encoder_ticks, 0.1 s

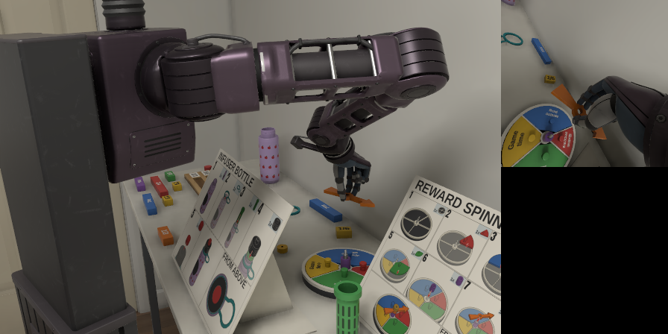R joints 95 39 -125 119 31 -58 99, 482 -98 193, 3 1 -100, 99 13 3, 19, tips 12 21 105, 20 53 106, 5 52 105, -8 35 49, -18 34 45. Torso joints 748. Base. Camera -327 -753 596, 60 74 -31, 76 -65 -5
3127,2497,621,3405,2397,1392,3178,19,12,21,105,20,53,106,5,52,105,-8,35,49,-18,34,45,748,0,0,2048

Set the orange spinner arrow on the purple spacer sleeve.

3025,2543,616,3359,2267,1524,3075,4,13,31,103,19,47,104,5,50,105,-8,36,49,-18,35,45,749,0,0,2048
